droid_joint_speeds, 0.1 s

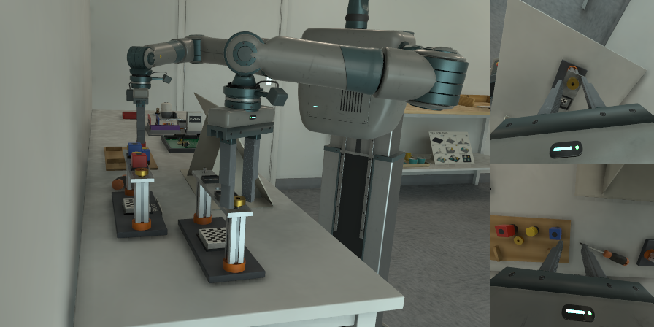R joints 83 108 -88 123 -91 84 -122, 306 -604 111, 1 1 -100, 68 73 1, 47. L joints 89 18 -84 73 -93 95 141, 708 78 155, 0 0 -100, 100 -8 0, 47. Torso joints 695. Base. Camera 1401 563 427, -80 -55 -24, -57 82 5

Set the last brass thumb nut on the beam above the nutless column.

[-0.09, 0.28, -0.09, -0.45, 0.06, -0.20, -0.87, 0.63, 0.00, 0.00, 0.00, 0.00, 0.00, 0.00, 0.00, 0.63, 0.000, 0.000, 0.000, 0.00]
